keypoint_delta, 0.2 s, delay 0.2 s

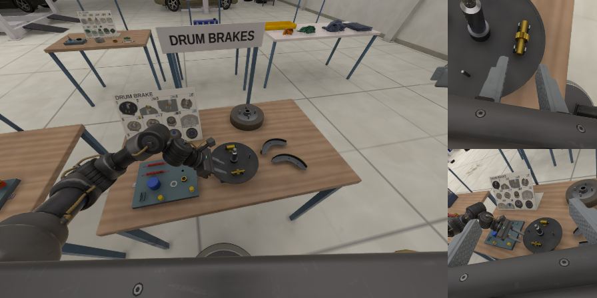R 335 104 225, -67 29 69, 74 23 63, 110. L -8 531 325, 68 72 14, 20 1 -98, 35. Base. Head -1 51. Camera 644, 0 78 63, 100 0 0

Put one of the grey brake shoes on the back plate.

R500500500 L399476473501500498501501498 B500500500
